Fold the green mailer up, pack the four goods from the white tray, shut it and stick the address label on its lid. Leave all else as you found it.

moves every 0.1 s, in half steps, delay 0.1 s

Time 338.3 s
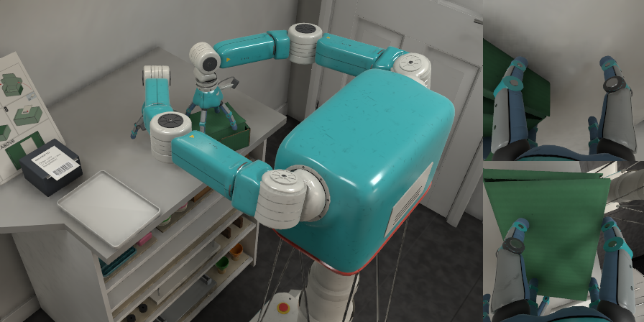C544 R487765563506599491473493404123t500434625i573500623m500571624r431500625e553713590 L447777570491598517412500452126t500573623i572500623m500426622r427500623e468714491

Rt500504501m500502499r510500502
Rt500498500m500504499r506500501
R505504497t500495499r503500500
R505508497t500493498m500502499r499500500
R504512499t500492498r498500500
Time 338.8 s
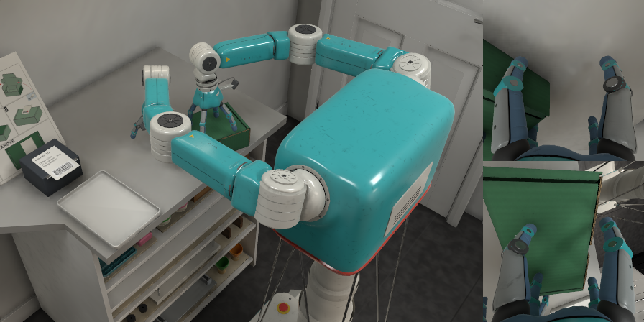C544 R487765563506599489472491404120t500439627i573500623m500572624r438500626e553714590 L446776570491598517412500452126t500573623i572500623m500427623r427500623e468713491

R502516498t500492497r496500499
R500498498500500498500t500494498r495500499
Rt500496498r493500498
Rr492500497
R503496497498500498500
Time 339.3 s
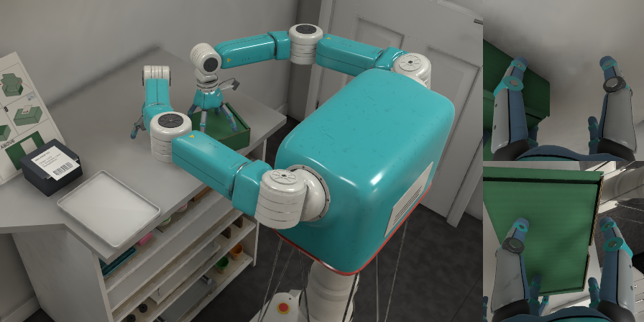C544 R487765563505599490472491404126t500428624i573500623m500572623r433500625e553714591 L446777570491598517412500452126t500573623i572500623m500427623r427500623e468714491

Rr495500498
Rr498500499
R502494498 L498488500
R504478499498500500500 L486452497
R502464500 L476422490503504505500t500494500i494500500m500505500r505500500
